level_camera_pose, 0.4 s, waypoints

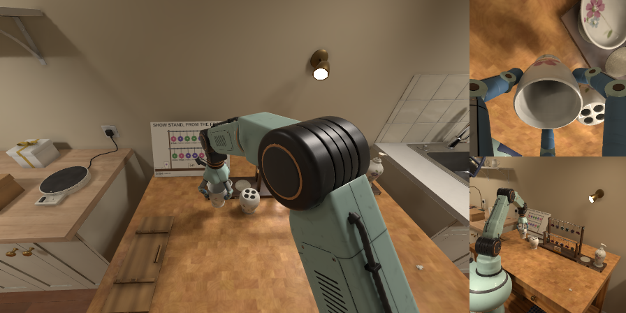R -69 531 459, -3 100 4, 91 1 41, 70, tips 0 -44 146, 38 22 146, -36 21 147. Base. Camera 684, 0 61 79, 100 0 0
R483633365497600504591501541070t500500500i500500500m500500500 B500500500

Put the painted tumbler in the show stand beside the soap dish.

R497631385499600503598500520055t500518496i477484493m522488493
